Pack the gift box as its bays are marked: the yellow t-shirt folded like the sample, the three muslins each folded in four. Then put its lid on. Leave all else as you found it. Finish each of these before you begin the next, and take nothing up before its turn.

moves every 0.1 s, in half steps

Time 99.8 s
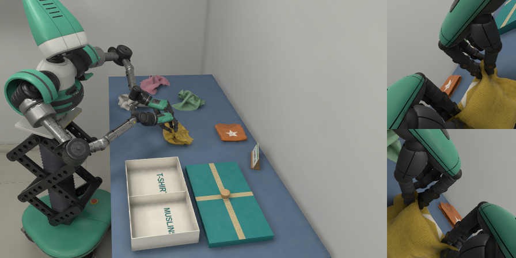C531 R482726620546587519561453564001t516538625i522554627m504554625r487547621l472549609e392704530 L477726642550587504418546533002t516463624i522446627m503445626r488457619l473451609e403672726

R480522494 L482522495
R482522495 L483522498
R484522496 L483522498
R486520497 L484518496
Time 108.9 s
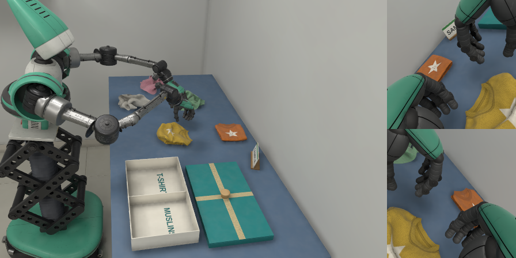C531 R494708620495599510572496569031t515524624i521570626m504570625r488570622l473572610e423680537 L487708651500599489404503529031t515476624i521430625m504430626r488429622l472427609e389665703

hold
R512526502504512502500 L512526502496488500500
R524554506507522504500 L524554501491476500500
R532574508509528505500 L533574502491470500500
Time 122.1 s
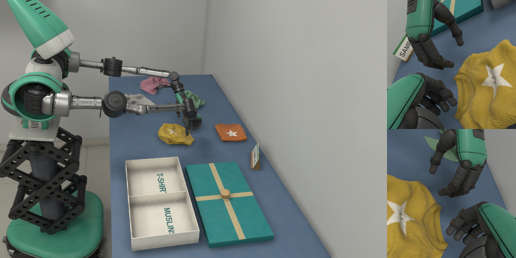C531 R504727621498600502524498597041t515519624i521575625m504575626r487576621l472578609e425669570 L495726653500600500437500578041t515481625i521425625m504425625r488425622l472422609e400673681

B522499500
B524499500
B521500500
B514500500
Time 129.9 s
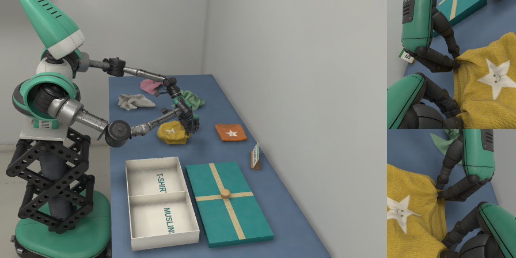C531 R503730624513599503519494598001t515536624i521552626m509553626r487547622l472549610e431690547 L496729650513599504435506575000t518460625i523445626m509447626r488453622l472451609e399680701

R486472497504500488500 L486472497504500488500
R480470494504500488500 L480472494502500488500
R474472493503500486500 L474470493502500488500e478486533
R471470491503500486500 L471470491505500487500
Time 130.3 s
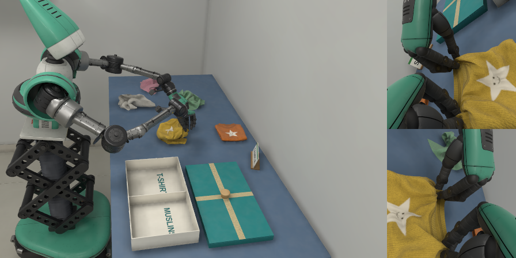C531 R499724623522597506518490598001t515537624i521552626m509553626r487547622l472549610e429692539 L492724649522597506435510576000t518460625i523445626m509447626r488453622l472451609e395679707

R469470490505500487500 L471468491505500487500
R471468491505500487500 L471470491503500486500
R471470491505500487500 L472470492503500486500
R472470492503498486500 L471470491505500487500
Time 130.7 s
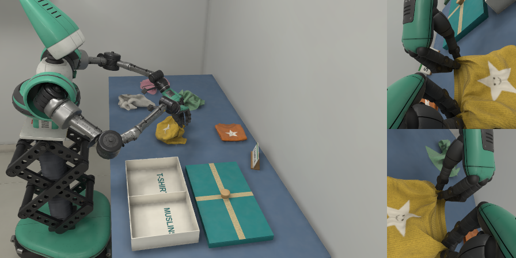C531 R494718622532594509517485597001t515537624i521552626m509553627r487547622l472549610e426693531 L486717647531595509436514576000t518460625i523445626m509447626r488453622l472451609e391677712

R471472491503498486500e487496461 L470470493505500487500
R467474489505500487500 L466474491503500486500
R461480488505500487500 L463480489504500484500
R459482487506500485500 L459482487506500485500
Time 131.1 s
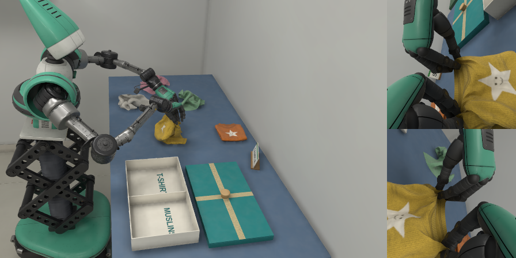C531 R487713620541590512515480597001t515537624i521552626m509553627r487547622l472549610e422693523 L480712645541590512438519576000t518460625i523445626m509447626r488453622l472451609e386676717

R459482487504500484500 L458482489506500485500
R459482487503500486500 L458482489505500487500
R458484489503500486500 L459482487504500484500
R458484489504500484500 L461482488504500484500
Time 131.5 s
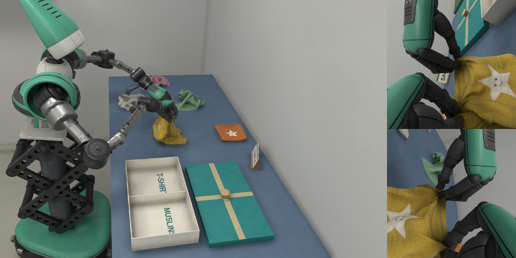C531 R480709618549586514513477596001t515537624i521552626m509553627r487547622l472549610e417694515 L473709643550586514440522577000t518460625i523445626m509447626r488453622l472451609e381677720

R463484489503500486500 L463484489505500487500
R477488492503500490500 L476488494502500492500
R490496497 L490496497
L500502500500500500500
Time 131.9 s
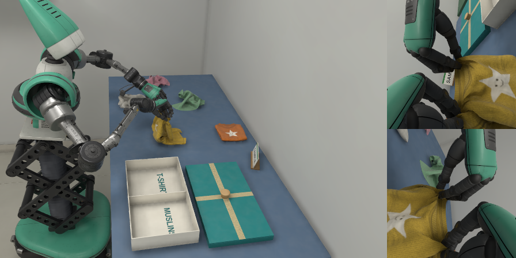C531 R475707616556582516511474596001t515537624i521552626m509553627r487547622l472549610e414694511 L468707642555582516441525577000t518460625i523445626m509447626r488453622l472451609e378678722

R502500501
L500500500
hold
hold
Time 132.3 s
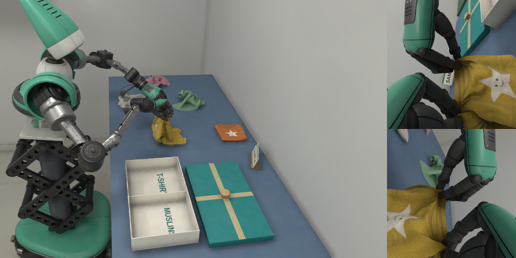C531 R475707616556582516511474596001t515537624i521552626m509553627r487547622l472549610e414694511 L468707642555582516441524577000t518460625i523445626m509447626r488453622l472451609e378678722

hold
hold
hold
B494500500
B480499500
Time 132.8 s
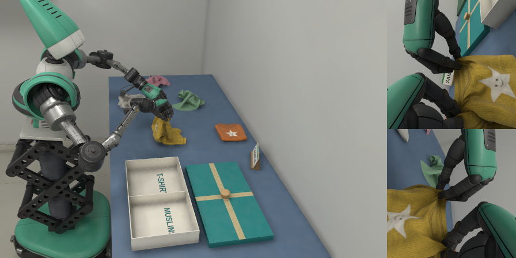C531 R475708616555582516511474596001t515537624i521552626m509553627r487547622l472549610e413694511 L467707642555582516441524577000t518460625i523445626m509447626r488453622l472451609e378678721

B463498500
B451497500
B447497499
B451497499
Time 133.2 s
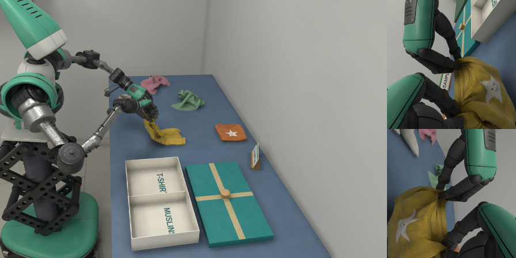C531 R454707611556581516511474596001t515537624i521552626m509553627r487547622l472549610e397694506 L447706636555582516442525577000t518460625i523445626m509447626r488453622l472451609e361678717

B464498500
B482499500
hold
hold
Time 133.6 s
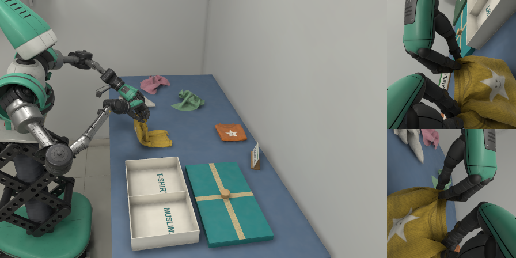C531 R448707609556582516511474596001t515537624i521552626m509553627r487547622l472549610e387694504 L441707634555582516442525577000t518460625i523445626m509447626r488453622l472451609e351678714

hold
hold
hold
hold
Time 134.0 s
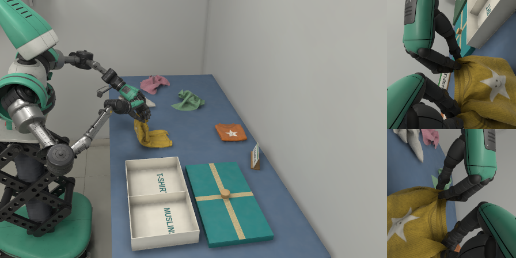C531 R449707609556582516511474596001t515537624i521552626m509553627r487547622l472549610e387694504 L441707634555582516442524577000t518460625i523445626m509447626r488453622l472451609e352678714

hold
hold
hold
hold
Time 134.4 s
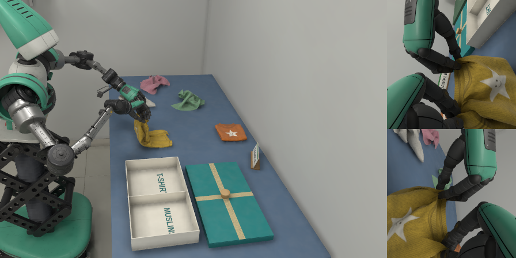C531 R449707609555582516512474596001t515537624i521552626m509553627r487547622l472549610e387694504 L442707634555582516442524577000t518460625i523445626m509447626r488453622l472451609e352678714

hold
R488508496501500494500 L488508496501500494500
R479518493504500488500 L477518492504500488500
R471524491504500484500 L469524490506500485500
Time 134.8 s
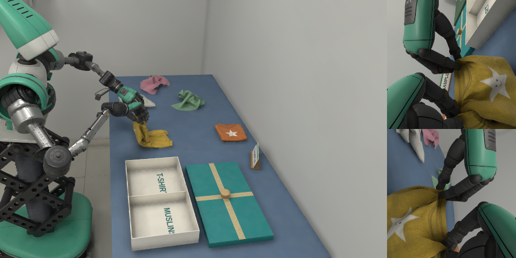C531 R446710608560579517510472595001t515537624i521552626m509553627r487547622l472549610e385695502 L439709633559579517443526578000t518460625i523445626m509447626r488453622l472451609e350680715

R469522490504498484500 L469522490505500482500
R468524492504498484500 L469522490505500482500
R470524493504500484500 L471524491504500484500
R471524491504500484500 L471524491506500485500
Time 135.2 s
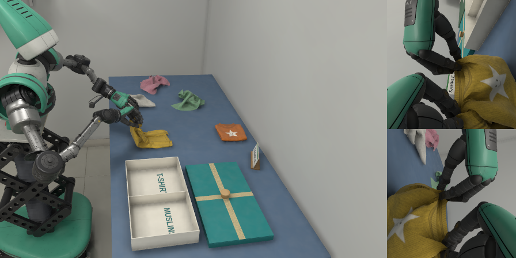C531 R440714607568571519506468595001t515537624i521552626m509553627r487547622l472549610e377698497 L433713632568571519446530579000t518460625i523445626m509447626r488453622l472451609e345685715

R472524492504500484500 L471522491506500485500
R474524493505498487500 L472522492505500487500
R476526494504500488500 L476524494504500488500
R477526492503500490500 L478526495503500490500
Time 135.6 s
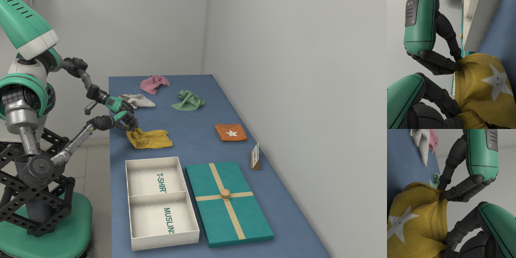C531 R435719605574564521503465594001t515537624i521552626m509553627r487547622l472549610e369701494 L428718630574564521449532580000t518460625i523445626m509447626r488453622l472451609e341691715

R479526493502500492500 L479526493503500490500
R479526493500500491500 L479526493503500490500
R479526493501500489500 L477526492503500490500
R476526494503500490500 L476526494503500490500
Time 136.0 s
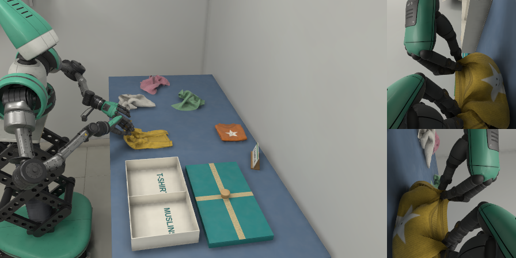C531 R431724604578558522500464593001t515537624i521552626m509553627r487547622l472549610e361704493 L424723629578558522451534580000t518460625i523445626m509447626r488453622l472451609e337695714

R479526493503500490500 L478526495503500490500
R479526493502500492500 L480526494502500492500e487512495
R480526494502500492500 L480526494501500494500
R480526496501500494500 L480524494501500494500
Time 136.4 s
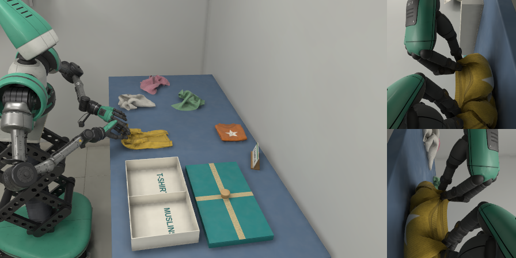C531 R427729603581553524498462592001t515537624i521552626m509553627r487547622l472549610e352708494 L420728628581554523453536581000t518460625i523445626m509447626r488453622l472451609e333698713

R480526494501500494500 L479526493503500495500
R479526493501500494500 L479524493504500493500
R480526494503500495500 L480524494501500494500
R488516496502500496500 L486516497
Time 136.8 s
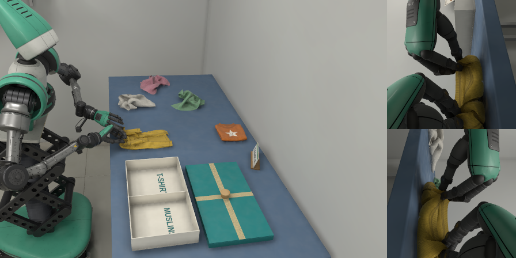C531 R423734602583550524497461592001t515537624i521552626m509553627r487547622l472549610e343711495 L416733626583550524455537581000t518460625i523445626m509447626r488453622l472451609e330701711

L494506499501500498500
R500500500 L500500500
R500500500
hold
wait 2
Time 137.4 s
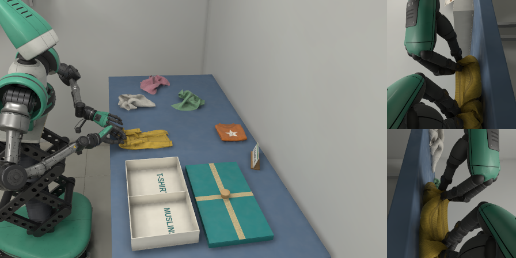C531 R423734602583550524497461592001t515537624i521552626m509553627r487547622l472549610e341712495 L416733626584549524455537582000t518460625i523445626m509447626r488453622l472451609e329702711

hold
R496502498t505540478i497476488 L496502500i496524488
R490504497t504529486i498485493m495492495r499505501l499505500 L492504498t501470484i497515493m496508495r499495500l499495501
R487506495t501506497i500503498m496505499r500511501l498512501 L488506498t499496496i499499498m495492500r499487501l498487501
R487506495t500488500i500515500m497513499r499521500l499519500 L486506497t498515499i499487499m497487499r500478500l499477501
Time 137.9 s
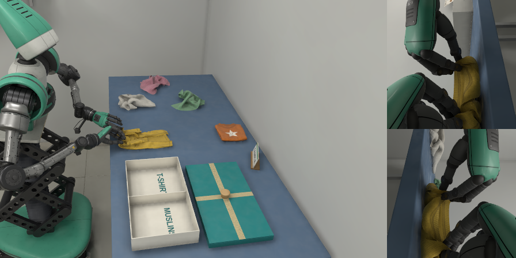C531 R422735601583549524497461592002t513538624i518554626m505555627r487552622l471554610e339712495 L414734626584549524455537581000t516459624i521443626m506445626r487448622l471446610e329702711

R489506494t502484501i503517500m499514499r500516500 L487506500t499519500i500486499m498486499r500481500l500482500
R492504494t501482501i502516499m499514499r501509499l501508499 L488504501t499520501i500487500m499488499r501489499l501491499
R493502492t500492500i501506499m499506499r501505500l501506499 L489502503t499508501i500495500m499494500l502497499
R493500492t500499500i500501500 L488500505m500498500l501498499
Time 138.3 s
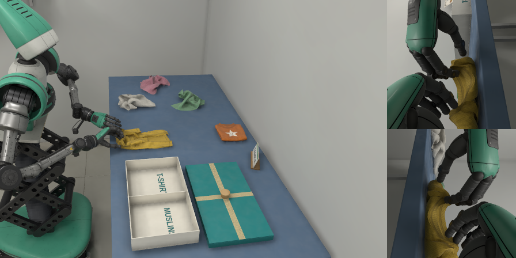C531 R420736600583549524497461592034t515522624i522571625m504571625r488568622l472569609e336711495 L412735626584549524455537581033t515478624i521429625m504429625r487430622l472429610e327702711

R491498491m500499500r500503500 L488498505t500499500i500501500
R492496489 L488498505
R492496489 L487496502
R493496492 L489496503
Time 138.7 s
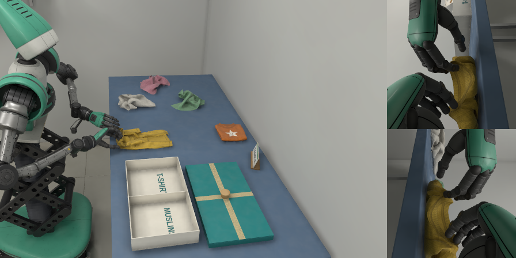C531 R418735598583550524497461592032t515523624i521570626m504570625r488570622l472572609e334710493 L409734627584549524455537581032t515477624i521430625m504429625r488430622l472427609e325701712

R496496495
hold
L500500500
hold
hold
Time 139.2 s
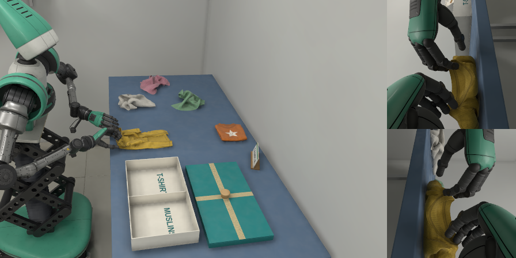C531 R418735597583550524497461592032t515523624i521570626m504570625r488571622l472572609e333709493 L409734628584549524455537581032t515477624i521430625m504430625r488430622l472427609e325701713

R504488500497500510500 L503488504496500512500
R508478498495500522500 L505478507492500523500
R511472497492500528500 L508472506491500529500
R511474497491500529500 L508474506491500529500
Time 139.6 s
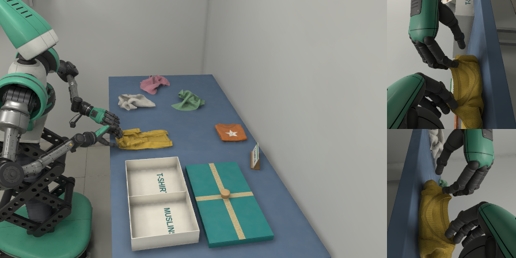C531 R419732597577560523501463593032t515523624i521570626m504570625r488571622l472572609e345703488 L409731628577560522451534580032t515477624i521430625m504430625r488430622l472427609e327697715

R511474497491500529500 L508472506492500528500
R511474497491500529500 L507472508492500528500
R510474498491500529500 L507474508491500529500
R510472498491500529500 L507474508491500529500e527462512
